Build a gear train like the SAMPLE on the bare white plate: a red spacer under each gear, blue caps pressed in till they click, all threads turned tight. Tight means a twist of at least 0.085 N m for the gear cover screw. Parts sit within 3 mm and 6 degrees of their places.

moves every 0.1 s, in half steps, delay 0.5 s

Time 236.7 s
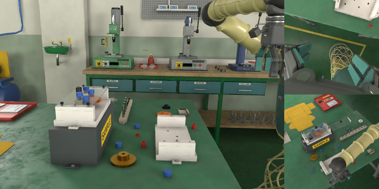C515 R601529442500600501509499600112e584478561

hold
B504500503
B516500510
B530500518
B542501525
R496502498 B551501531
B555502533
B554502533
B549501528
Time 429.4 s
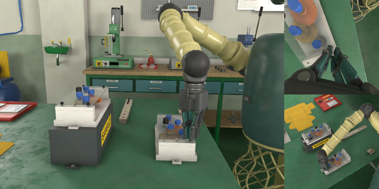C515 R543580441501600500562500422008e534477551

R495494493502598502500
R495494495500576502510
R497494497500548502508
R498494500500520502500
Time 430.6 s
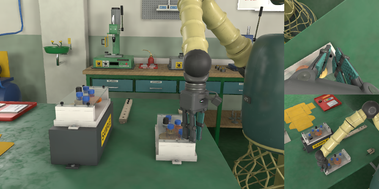C515 R542579438500600500423500436016e553456538

R502500509500390500500
R500502508500390500500e454552531
R501502506500392500500
R501500506500394500500
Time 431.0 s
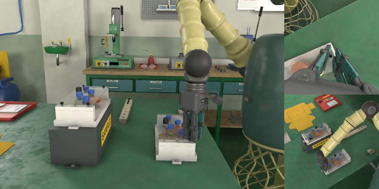C515 R543579438500600500438500422016e550459540

R496502507500394500500
R492502506500394500500
R493502505500396500500
R493500503500398500500
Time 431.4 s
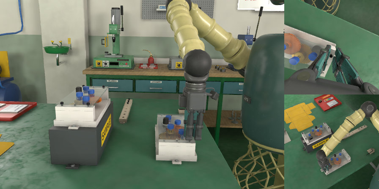C515 R543579440500600500525500403016e537473550

R496500501500400500500
R494500499500400500500
R492502498500400500500
R492502498500400500500
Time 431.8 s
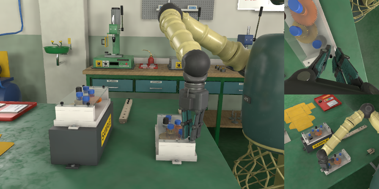C515 R542579441500600500582500443016e530482554

R495500495500400500500
R495500493498398500500
R497502493498398500500
R497502493500400502500
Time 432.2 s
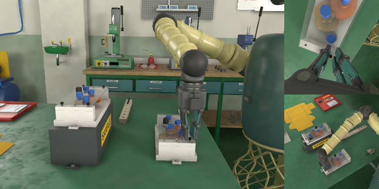C515 R541579441500600501598500518016e525493557

R500500492500400502500
R502500490500400500500
R504502493500400500500
R504502493500398500500
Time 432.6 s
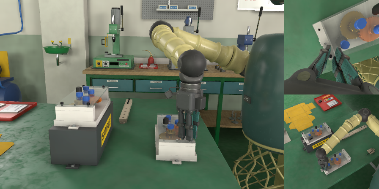C515 R539579441501600500557499582016e522502558

R506500493500398500500
R505500495500408500500
R505500497500424500500
R504500499500446500484
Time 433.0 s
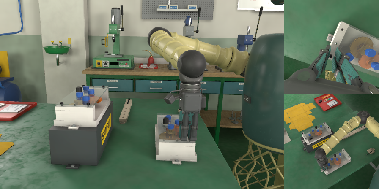C515 R539579439500600500484500599016e520509557

R502500498500476500500
hold
hold
R500498500500512500500
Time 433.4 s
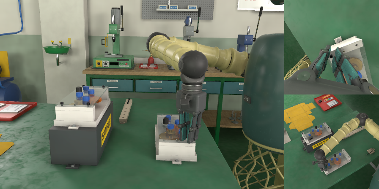C515 R540580438500600501420500561016e519514555

R500498500500536500500e500500502
R498498502500564500500
R497498503500586500500
R497498505500598500500
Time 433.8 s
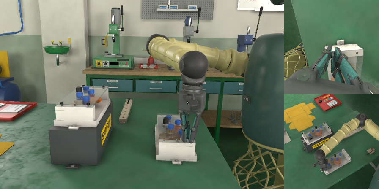C515 R540580437500600501408500539008e518516555

R497498505500600500500
R498498508502600500500
R498498508502600500500
R500498508502600500500
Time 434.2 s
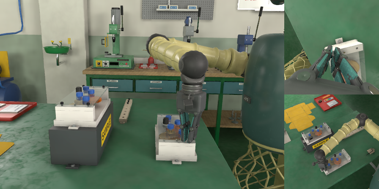C515 R540580438500600501422500562008e519515555

R502498509502602500500
R502498509502602500500
R505498507502600500500
R505498507502600500500
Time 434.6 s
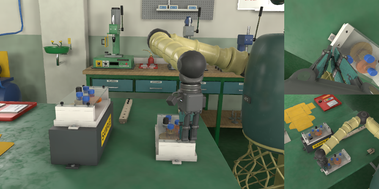C515 R539580439500600500496500600008e520507557

R507498506502600500500
R507498506502600500500
R507496504502600500500
R508496502502602500500
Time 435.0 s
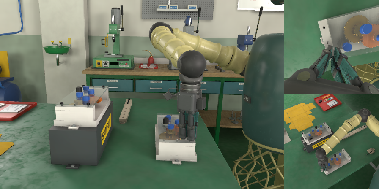C515 R540580441501600500568499574008e523499557

R508496502502602500500
R508496500500602500500
R507496497502604500500
R507496495502606500500
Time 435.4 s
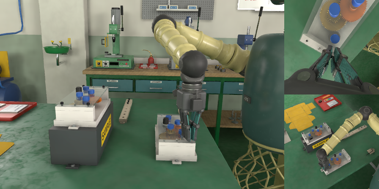C515 R541580441500600500599500515008e525492557

R505496495502606500500
R503496495500608500500
R502496492500610500500
R502496492502610500500
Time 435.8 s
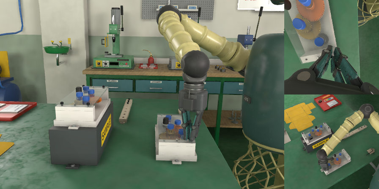C515 R542580441500600500581500441008e531482554

R500494492502608500500
R497494493502594502500
R497494495500572502510
R499494496500542502508
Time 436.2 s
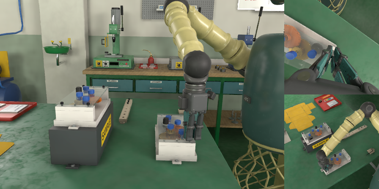C515 R543580440501600500511500401008e539471548

hold
hold
R500502502
hold
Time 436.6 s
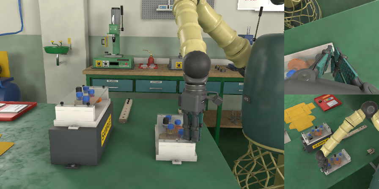C515 R543580438501600501436501423008e549460540

hold
R502500500500474500500
R503500503500444500500
R503500507500418500500
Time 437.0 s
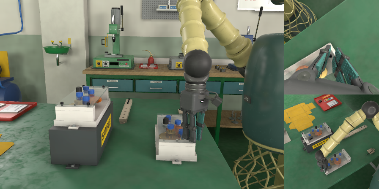C515 R542580438500600500423500436016e552457538

R502500509500400500500
R503502507500392500500
R500502508500390500500
R500500508500392500500
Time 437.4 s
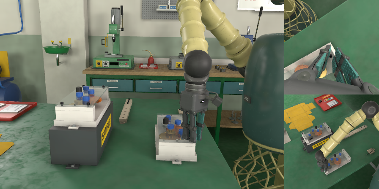C515 R543580438500600500429500430016e551458539

R498500508500394500500
R496502507500394500500
R495502505500394500500
R493500503500396500500
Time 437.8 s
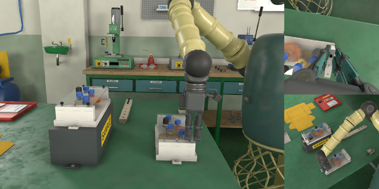C515 R543580439500600500493500400016e540469547

R493500503500398500500
R494502501500400500500
R494502501500400500500
R494500499500400500500
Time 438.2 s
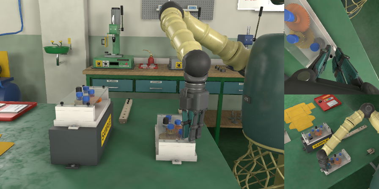C515 R543580441500600500569500428016e531481553

R495500497500398500500
R495502495500398500500
R495502493500400500500
R495502493500400500500
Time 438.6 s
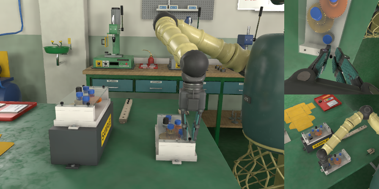C515 R541580442500600500600500498016e526492557

R497500493500400500500
R500500492500400500500
R502500492500398500500
R504500493498398500500
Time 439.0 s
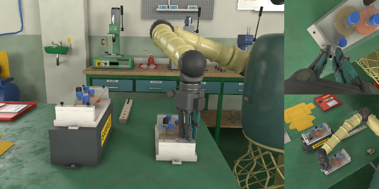C515 R540580441500600500572500569016e522501558

R504502493498400500500
R506500493500400500500
R505500495500408502500
R505500497500424502500
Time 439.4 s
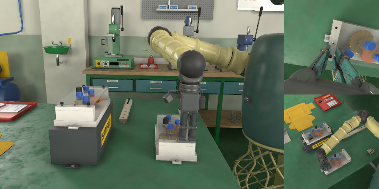C515 R539580439500600501503499600016e520508557

R504500499500446500484
R502500498500474500500
hold
hold
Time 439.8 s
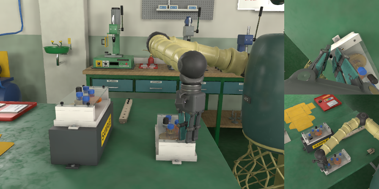C515 R540580438501600501432500573016e519514556

R500500498500514500500e498508498
R498500500500538500500
R498500502500564500500
R495500503500586500500
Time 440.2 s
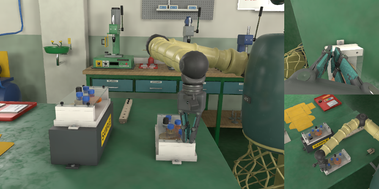C515 R540580438500600501408500539008e518516555

R495500505500596500500
R497500505500600500500
R496500507500602500500
R498500508502600500500
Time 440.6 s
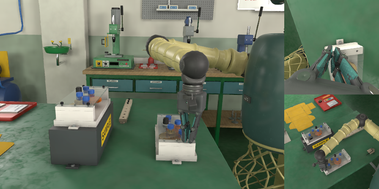C515 R540580438500600501414499550008e518516555

R500500508502600500500
R500500508502600500500
R502498509502600500500
R505498507502600500500
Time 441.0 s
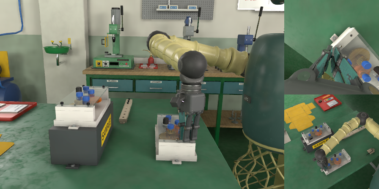C515 R539580439500600500477500597008e519510557

R505498507502600500500
R506498508502600500500
R507498506502602500500
R507498504502602500500
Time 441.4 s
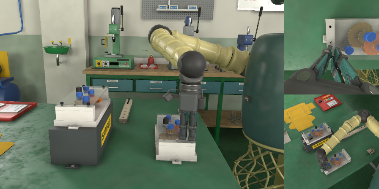C515 R539580440500600500543500590008e521504558

R507498504502600500500
R508498502502600500500
R508498500502602498500
R509496498500604498500
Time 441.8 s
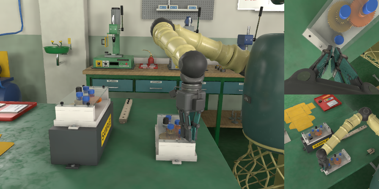C515 R540580441500600500594500535008e524496557

R507496497502606500500
R507496495502606500500
R505496495502606500500
R504496493502608500500
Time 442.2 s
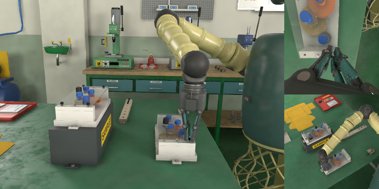C515 R542580441500600500591500459008e528486555

R502496492502610500500
R500496492500610500500
R499496494500594502500
R499496496502572502510
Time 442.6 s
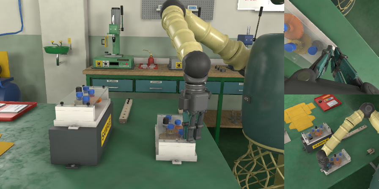C515 R543580440500600500533500405008e535476550

R499496496502542500508
R500496498500514500500
hold
hold
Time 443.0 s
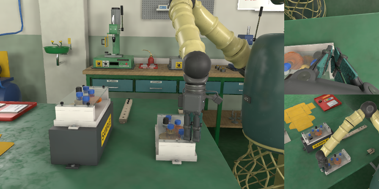C515 R543580438501600500451501413008e544464543

hold
R502500500500474500500
R503500505500444500500
R503502507500418500500
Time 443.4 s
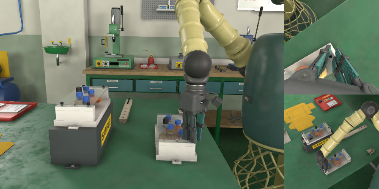C515 R543580438500600501424501435016e550459539

R503500507500400500500
R503500507500392500500
R502502509500390500500e460550532
R498502508500392500500e465548529
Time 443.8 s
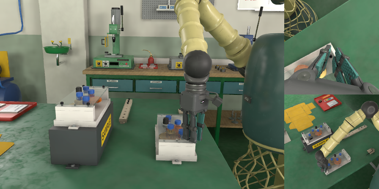C515 R543580438500600501434501425016e547462542

R498502508500394500500
R496500507500394500500
R495502505498394500500
R493502503498396500500
